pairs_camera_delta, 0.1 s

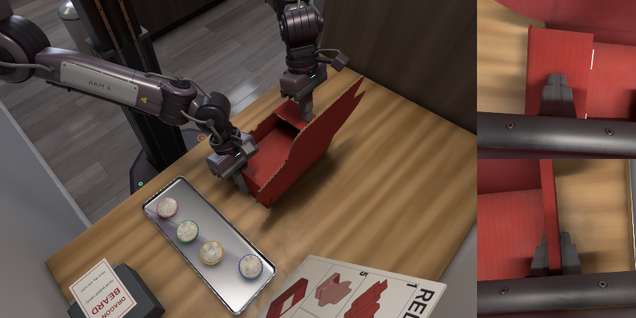R 20 64 708, 34 75 56, -71 60 -37, 9. L 166 -106 714, 22 75 62, -71 56 -43, 0. Base. Camera 1448, -4 -55 -84

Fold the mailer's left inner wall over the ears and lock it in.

R: position x=+1 y=+4 z=+9 rotation rx=-1.3 ry=+0.2 rz=+0.3 grip=-2 | L: position x=+3 y=-1 z=+2 rotation rx=+6.1 ry=+4.9 rz=-3.5 | base forward=+0 left=+0 turn_left=+0.0
